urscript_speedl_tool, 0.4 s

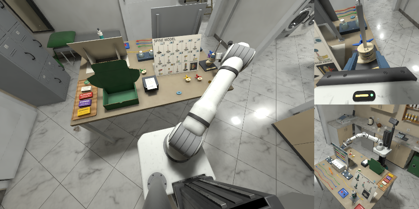R 519 578 842, -6 57 82, 100 0 7, 53. Base. Head -13 59. Camera 717, 0 86 51, 100 0 0

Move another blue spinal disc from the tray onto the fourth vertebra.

speedl(in_tool([0.032, -0.037, -0.223, 0.09, -0.03, -0.07]), a=5)
rq_move(147)
set_base([0.000, 0.000, 0.000])
set_head([0.00, 0.00])
